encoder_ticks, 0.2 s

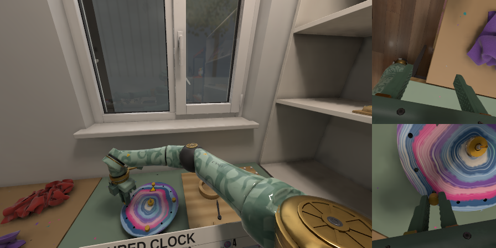R joints 90 26 -87 66 -129 101 87, 615 -190 78, 0 0 -100, -98 -20 0, 17. L joints 92 44 -72 79 124 -124 -52, 585 306 182, 0 0 -100, 78 -63 -1, 70. Torso joints 260. Base. Camera 161 -70 575, 62 -70 -35, -75 -66 0
3069,2342,1053,2795,575,3193,3043,17,3091,2545,1224,2945,3463,636,1453,70,260,0,0,2048

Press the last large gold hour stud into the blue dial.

3055,2339,1054,2788,573,3178,3046,9,3091,2546,1224,2945,3463,636,1453,70,260,0,0,2048
